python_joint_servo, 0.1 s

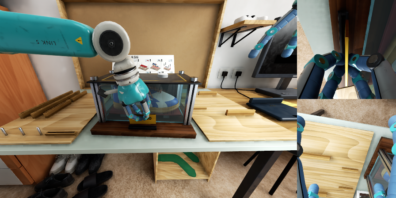R joints 91 90 -69 124 110 -93 5, 361 -332 262, 1 -1 -100, 63 77 0, 126, tips 0 -73 123, 73 0 123, 0 72 124, -73 0 123. L joints 79 29 -75 98 -108 70 122, 447 -10 77, 16 -26 -95, 81 59 -2, 3, tips 0 8 122, 8 0 122, 0 -8 123, -8 0 123. Torso joints 387. Base. Head -5 23. Camera 170 -8 254, 92 -8 -39, -8 -100 0
right.servo_j([1.581, 1.575, -1.196, 2.172, 1.924, -1.616, 0.081])
right.gripper.move(0.126)
right.move_thumb(0.000, -0.073, 0.123)
right.move_index(0.073, 0.000, 0.123)
right.move_middle(0.000, 0.072, 0.124)
right.move_ring(-0.073, 0.000, 0.123)
left.servo_j([1.381, 0.507, -1.317, 1.716, -1.889, 1.228, 2.136])
left.gripper.move(0.003)
left.move_thumb(0.000, 0.008, 0.122)
left.move_index(0.008, 0.000, 0.122)
left.move_middle(0.000, -0.008, 0.123)
left.move_ring(-0.008, 0.000, 0.123)
torso.move(0.387)
base.move(0.000, 0.000, 0.000)
head.move(-0.082, 0.400)

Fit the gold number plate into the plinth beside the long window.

right.move_thumb(0.000, -0.072, 0.123)
right.move_index(0.072, 0.000, 0.123)
right.move_ring(-0.072, 0.000, 0.123)
left.servo_j([1.370, 0.509, -1.302, 1.694, -1.846, 1.223, 2.103])
left.gripper.move(0.000)
left.move_thumb(0.000, -0.006, 0.113)
left.move_index(-0.015, 0.000, 0.107)
left.move_middle(0.000, 0.016, 0.107)
left.move_ring(0.014, 0.000, 0.107)
